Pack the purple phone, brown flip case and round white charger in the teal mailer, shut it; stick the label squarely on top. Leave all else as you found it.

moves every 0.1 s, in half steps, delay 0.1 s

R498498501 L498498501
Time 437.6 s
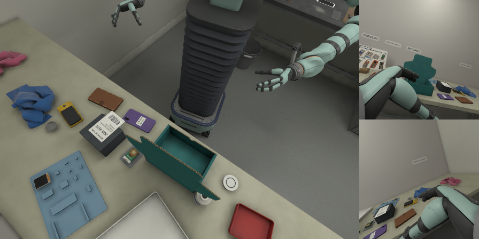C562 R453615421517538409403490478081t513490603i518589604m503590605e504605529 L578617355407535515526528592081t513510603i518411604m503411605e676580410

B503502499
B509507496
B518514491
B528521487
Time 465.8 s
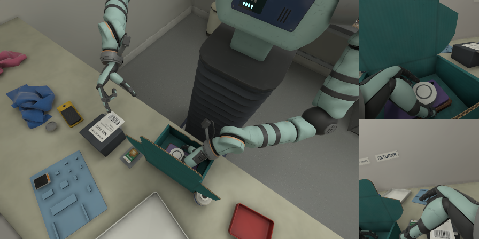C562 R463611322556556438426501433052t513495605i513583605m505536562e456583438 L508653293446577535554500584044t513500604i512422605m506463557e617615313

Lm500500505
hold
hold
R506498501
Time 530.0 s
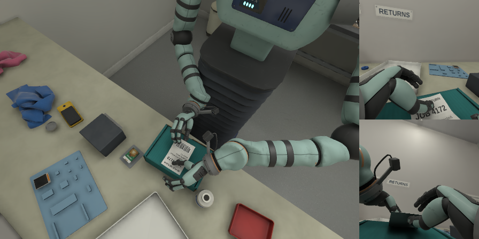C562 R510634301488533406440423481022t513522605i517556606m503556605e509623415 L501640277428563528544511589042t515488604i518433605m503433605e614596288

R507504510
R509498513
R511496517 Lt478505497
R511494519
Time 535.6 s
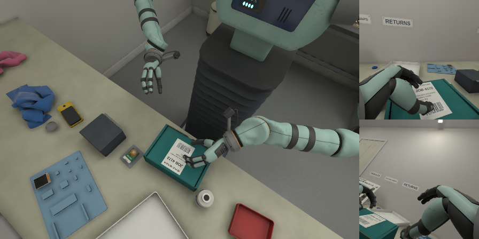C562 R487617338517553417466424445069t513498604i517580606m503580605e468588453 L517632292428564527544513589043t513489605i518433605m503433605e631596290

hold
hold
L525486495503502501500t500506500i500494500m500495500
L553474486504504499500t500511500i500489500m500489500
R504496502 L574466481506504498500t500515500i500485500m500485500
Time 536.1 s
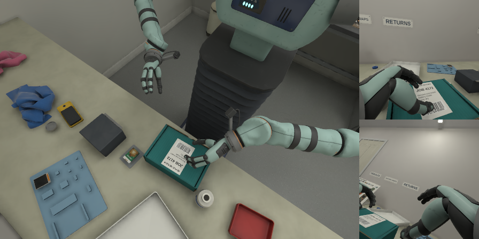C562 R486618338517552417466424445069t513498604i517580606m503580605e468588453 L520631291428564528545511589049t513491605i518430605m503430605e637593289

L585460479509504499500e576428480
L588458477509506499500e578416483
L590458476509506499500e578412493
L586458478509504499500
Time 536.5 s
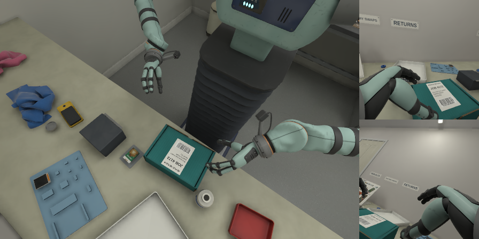C562 R487617338517553417466424445069t513498604i517580606m503580605e468588454 L539623286430563534548506587074t513504605i518417605m503417605e654576286

L578460479508504497500
L561470483506504498500
L542478491504504499500
L521488495
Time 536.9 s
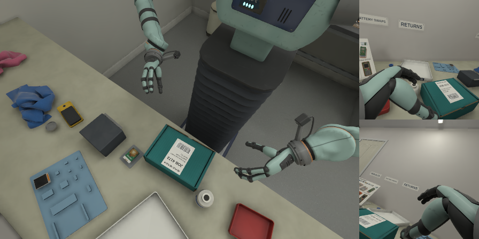C562 R487617338517553417466424445069t513498604i517580606m503580605e468588454 L554616282432562540551500586075t513505605i518417605m503417605e664561288

L506494498
hold
hold
hold
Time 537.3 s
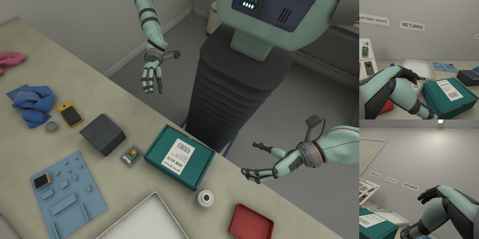C562 R487617338517553417466424445069t513498604i517580606m503580605e468588454 L556615282433562540551500586075t513505605i518417605m503417605e665560288

hold
hold
hold
hold
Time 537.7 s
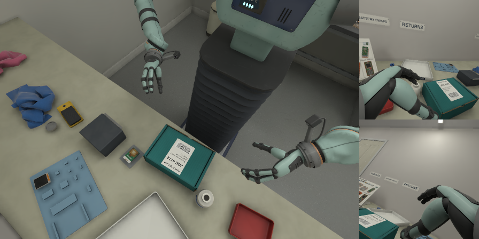C562 R487617338517553417466424445069t513498604i517580606m503580605e468588454 L556615282432562540551500586075t513505605i518417605m503417605e665560288

hold
hold
hold
hold
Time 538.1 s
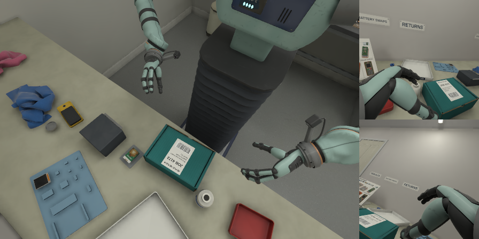C562 R487617338517553417466424445069t513498604i517580606m503580605e468588454 L556615282432562540551500586075t513505605i518417605m503417605e665560288

done
